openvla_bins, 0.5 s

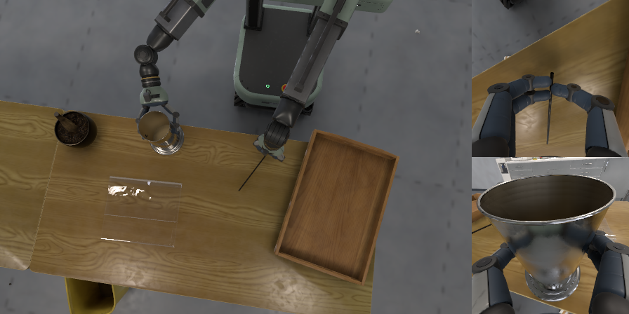R -250 -83 1066, 14 97 19, -99 14 0, 90, tips 0 -54 146, 12 52 147, -12 54 147. L 115 -19 1153, -1 19 98, 79 60 -11, 0, tips 0 10 129, 12 -7 130, -12 -7 130. Camera 1922, -2 -15 -99

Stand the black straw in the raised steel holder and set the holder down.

128 128 128 128 128 128 153 128 128 128 128 128 128 128 128 128 127 127 121 128 128 128 0 128 128 128 128 128 128 128 128 128
